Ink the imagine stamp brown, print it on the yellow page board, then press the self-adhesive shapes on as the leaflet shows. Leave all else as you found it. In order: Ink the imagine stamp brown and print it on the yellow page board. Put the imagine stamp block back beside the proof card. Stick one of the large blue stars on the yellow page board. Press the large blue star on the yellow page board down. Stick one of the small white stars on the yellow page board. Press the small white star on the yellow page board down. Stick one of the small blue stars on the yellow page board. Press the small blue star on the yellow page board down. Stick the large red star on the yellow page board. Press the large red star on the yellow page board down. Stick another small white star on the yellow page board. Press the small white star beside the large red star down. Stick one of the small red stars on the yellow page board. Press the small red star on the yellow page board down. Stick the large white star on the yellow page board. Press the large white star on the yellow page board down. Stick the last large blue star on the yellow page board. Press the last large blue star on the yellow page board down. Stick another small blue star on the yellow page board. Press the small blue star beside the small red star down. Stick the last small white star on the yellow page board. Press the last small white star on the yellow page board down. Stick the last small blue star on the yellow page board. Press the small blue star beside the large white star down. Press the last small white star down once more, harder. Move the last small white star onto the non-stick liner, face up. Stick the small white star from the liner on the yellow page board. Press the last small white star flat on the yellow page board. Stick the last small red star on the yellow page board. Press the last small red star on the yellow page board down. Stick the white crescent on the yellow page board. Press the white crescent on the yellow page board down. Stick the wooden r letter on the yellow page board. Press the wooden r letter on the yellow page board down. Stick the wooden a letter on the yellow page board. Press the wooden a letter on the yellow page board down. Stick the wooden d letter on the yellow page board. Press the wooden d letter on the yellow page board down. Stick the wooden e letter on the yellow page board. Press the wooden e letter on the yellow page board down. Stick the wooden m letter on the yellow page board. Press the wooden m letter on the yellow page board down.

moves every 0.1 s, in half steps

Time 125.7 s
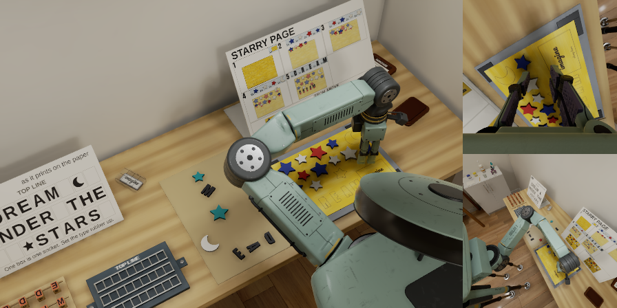C553 R575811481500600501499501400037e498755433

R442494466498538501500
R440498465498538501500
R439500463500538500500
R439502463500538500500
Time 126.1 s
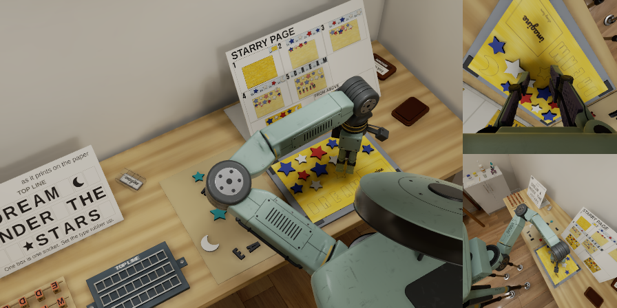C553 R562810473500600501471501404037e488760422

R439504463498538501500
R441506464498538501500
R447508468498534501500e474510444
R457510475498528501500e481490445
